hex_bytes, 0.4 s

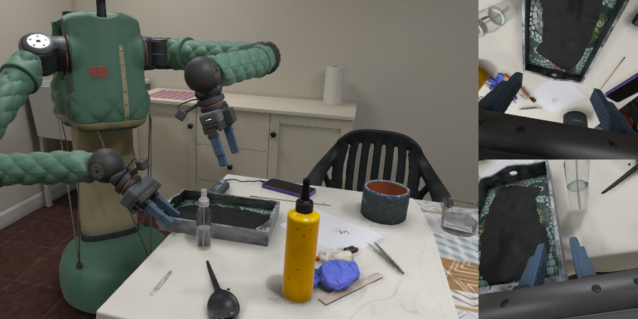R -159 474 939, 80 58 -19, -23 0 -97, 33. L -18 323 998, 33 94 -8, 24 0 97, 99. Camera 514, 1 32 95, 100 -3 0

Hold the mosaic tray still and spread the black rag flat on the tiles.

88C7FF612800800800B2C7FF8018008008008001A5
